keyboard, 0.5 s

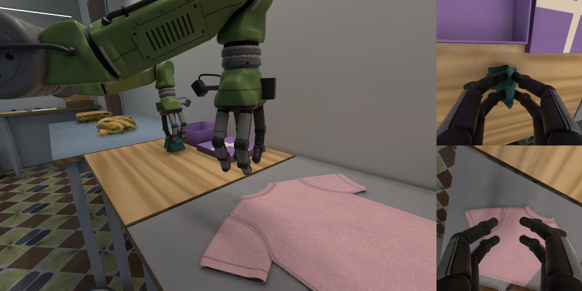R 36 129 345, 0 100 0, 44 0 90, 36, tips 18 -26 146, 18 26 147, -18 26 146, -18 -26 146. L -163 188 762, 16 97 -20, 59 -26 -76, 3, tips 19 10 146, 18 -9 145, -18 -10 146, -18 11 146. Base. Camera 241, -1 28 96, 100 4 0

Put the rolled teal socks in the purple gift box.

R> x1 L> a19 f23 w21 k7 q5 l5 x3 thumb 0 7 4 index 0 -9 6 middle 0 -10 6 ring 0 10 6
